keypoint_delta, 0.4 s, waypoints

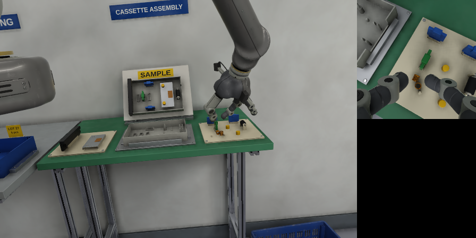R 119 264 829, -26 84 47, 89 2 46, 23, tips 0 -24 176, 30 125 157, 0 22 178, -30 125 157. Base. Camera 338, -3 31 95, 100 8 0

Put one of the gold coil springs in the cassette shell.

R507551496497502497505502501t500500500i500499501m500500500r500500500 B500500500
